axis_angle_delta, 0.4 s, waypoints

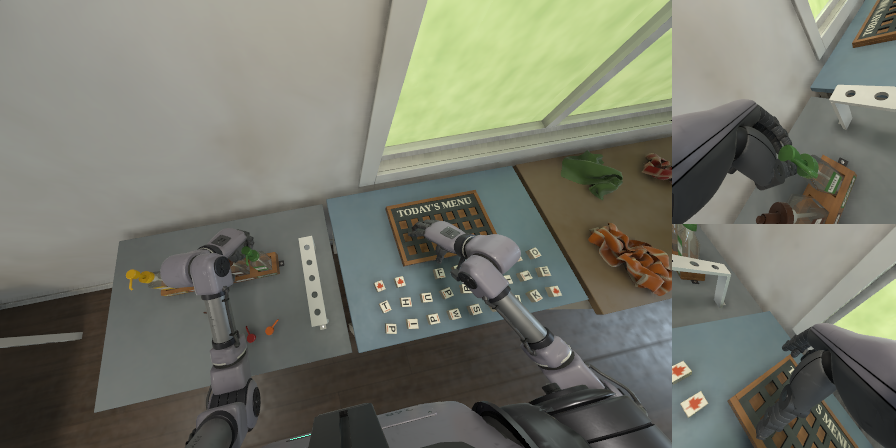R 351 -329 1012, 0 0 -100, 91 42 0, 96, tips 15 -12 123, 26 105 124, 5 106 125, -16 106 122, -40 102 103. L 453 231 1009, 1 0 -100, -86 51 -1, 20, tips 14 -28 124, 22 -63 125, 5 -62 124, -12 -43 56, -28 -40 51. Base. Camera 215 -11 1710, 36 -7 -93, -20 -98 0

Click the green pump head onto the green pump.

right position: -0.1 -0.1 0.0; thumb: 0.0 0.0 0.0; index: 0.0 0.0 0.0; ring: 0.0 0.0 0.0
left position: -0.4 -0.1 0.1; rotation: 0.05 1.00 -0.05 0.7; gripper: 0.5; thumb: 1.1 -5.6 -3.8; index: -0.3 3.0 -1.5; middle: 0.0 2.9 -1.7; ring: 0.0 0.1 0.0; little: 0.0 0.0 0.0
base: 0.0 0.0 0.0
